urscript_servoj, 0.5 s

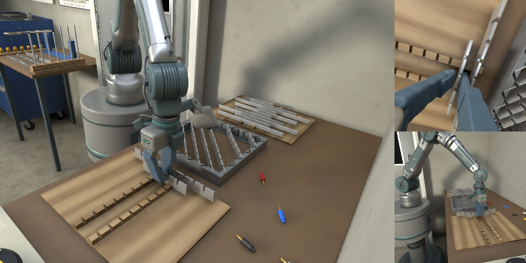R joints 23 34 101 0 46 -28, 538 -219 851, -1 0 -100, -9 100 0, 11. Torso joints 96. Base. Camera 954 -575 1273, -59 66 -47, 72 69 6
servoj([0.4051, 0.5908, 1.7602, -0.0057, 0.7998, -0.4915])
rq_move(224)
set_torso([0.096])
set_base([0.000, 0.000, 0.0000])

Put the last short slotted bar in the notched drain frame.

servoj([0.4079, 0.5978, 1.7546, -0.0046, 0.7989, -0.4948])
rq_move(255)
